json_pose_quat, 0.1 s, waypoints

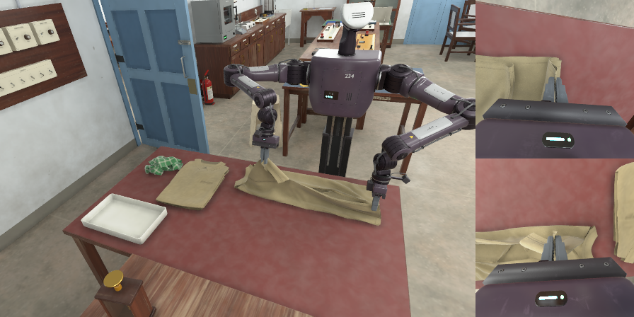R 445 -254 208, 26 1 -96, 1 -100 0, 4. L 437 227 75, 21 1 -98, 98 4 21, 2. Base. Camera 1441 125 932, -74 -38 -55, -41 91 -7
{"right": {"position": [0.445, -0.254, 0.208], "rotation": [0.003, -0.991, -0.003, -0.133], "gripper": 0.004}, "left": {"position": [0.437, 0.227, 0.075], "rotation": [0.073, 0.690, 0.716, 0.074], "gripper": 0.002}, "base": [0.000, 0.000, 0.000]}

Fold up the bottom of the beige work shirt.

{"right": {"position": [0.469, -0.254, 0.225], "rotation": [0.002, -0.994, -0.003, -0.105], "gripper": 0.000}, "left": {"position": [0.445, 0.227, 0.078], "rotation": [0.071, 0.690, 0.717, 0.073], "gripper": 0.000}, "base": [0.000, -0.001, 0.000]}
